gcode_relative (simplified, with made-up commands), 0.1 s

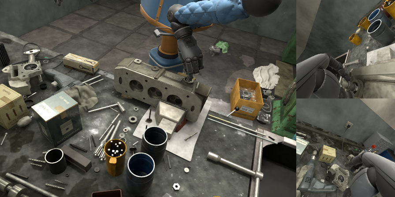R 524 79 366, 0 0 -100, 100 0 0, 96, tips 17 -13 122, 29 106 123, 6 107 125, -18 107 121. L 215 422 184, -23 23 -95, -26 -95 -17, 10, tips 17 -28 123, 25 -65 125, 6 -44 75, -13 -41 67. Camera 712 892 647, -42 -61 -68, -87 49 9

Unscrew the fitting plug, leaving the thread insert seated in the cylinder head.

T2 G91 G1 X0.0 Y0.0 Z0.0 A0.0 B0.0 C0.0 S9.2
T2 M100 (thumb) 0.6 -1.5 0.0
T2 M100 (index) -0.5 3.0 0.0
